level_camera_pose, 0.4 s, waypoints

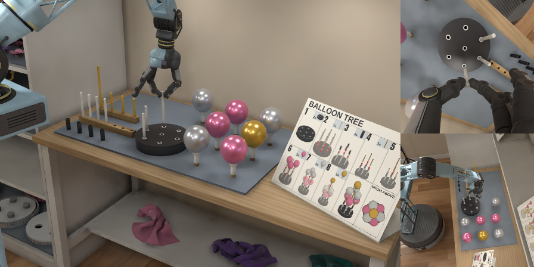R -139 721 1875, -9 100 0, -99 -9 4, 3, tips 0 -15 175, 30 99 175, 0 12 177, -30 99 175. Camera 910, 0 43 90, 100 0 0
R465680719491600500401491504003t500500500i500500500m500500500r500500500

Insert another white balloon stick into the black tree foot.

R465685719490600501401490504000t500520491m500471483
